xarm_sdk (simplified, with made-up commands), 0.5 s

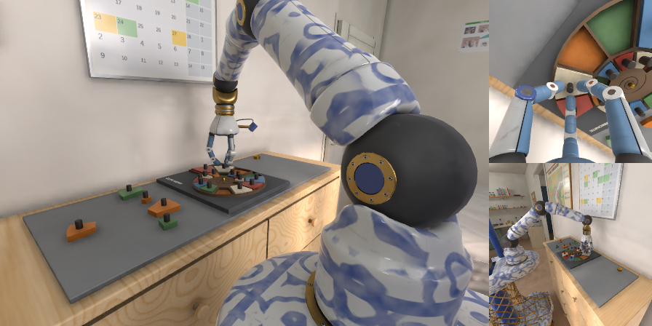R 576 -258 58, 2 1 -100, -26 97 1, 22, tips 0 -20 146, 17 10 146, -15 9 147. Base. Camera 25 283 266, 63 -73 -27, -76 -65 2
arm.set_servo_cartesian([576.5, -257.6, 57.8, 179.6, 1.5, -165.0])
arm.set_gripper_position(132)
arm.move_thumb(0.0, -20.0, 146.3)
arm.move_index(17.1, 9.8, 146.2)
arm.move_middle(-15.1, 8.7, 146.7)
base.move(0.0, 0.0, 0.0)

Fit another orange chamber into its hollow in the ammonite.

arm.set_servo_cartesian([575.0, -189.9, 80.3, 179.7, 1.1, -178.5])
arm.set_gripper_position(144)
arm.move_thumb(0.0, -19.6, 146.2)
arm.move_index(18.1, 10.2, 146.1)
arm.move_middle(-17.2, 10.4, 146.8)
base.move(0.0, -0.1, 0.0)
